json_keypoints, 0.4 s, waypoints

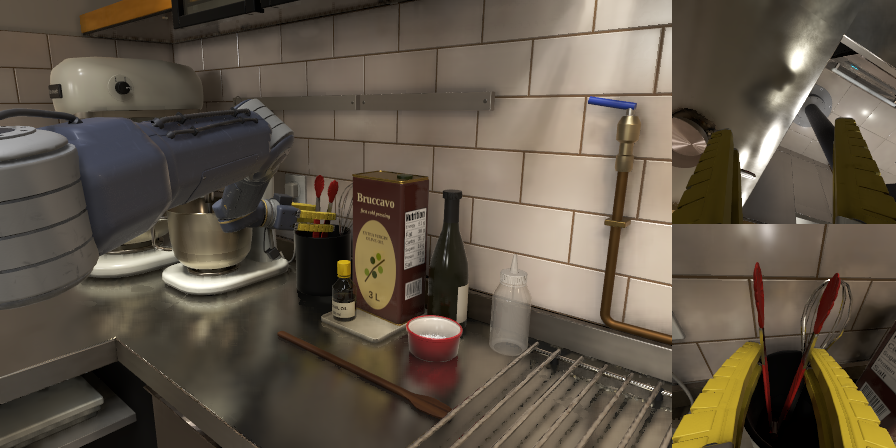R 905 -317 173, 68 -71 -20, -73 -68 -7, 55. L 400 250 283, 0 0 -100, -4 -100 0, 110. Camera -278 -540 453, 96 16 -24, 16 -99 -1
{"right": {"points": [823.3, -232.0, 197.5, 932.3, -291.0, 176.0, 877.3, -342.4, 170.6]}, "left": {"points": [400.4, 250.1, 403.2, 397.2, 184.8, 283.4, 402.8, 314.8, 283.1]}}

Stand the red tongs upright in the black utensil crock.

{"right": {"points": [823.7, -232.1, 198.5, 948.9, -275.9, 178.4, 861.5, -357.6, 169.8]}, "left": {"points": [400.2, 250.2, 403.3, 397.0, 184.9, 283.4, 402.7, 314.9, 283.1]}}
